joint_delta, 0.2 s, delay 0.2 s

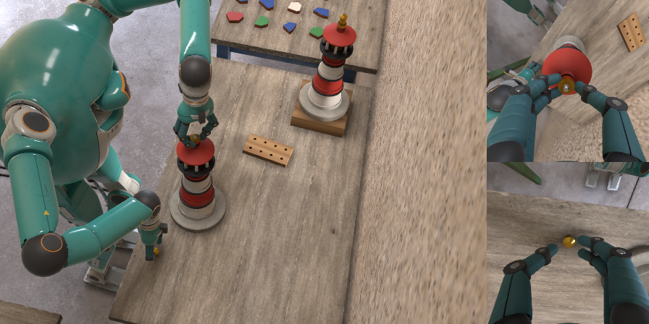R joints 74 80 -87 129 73 -65 -31, 333 -277 48, 0 0 -100, -18 98 0, 30, tips 0 -24 145, 12 23 146, -12 23 147. L joints 136 26 -93 77 -52 83 113, 413 -98 357, -1 -2 -100, 77 63 -2, 17, tips 0 18 145, 12 -18 147, -12 -15 147. Torso joints 468. Base. Camera 683 -941 1504, -10 57 -82, 97 23 4

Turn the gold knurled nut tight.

R500499500500500499501499t500500500i500500500m500500500 L444498586499426551026483t500491497i500509497m500506497 B500500500
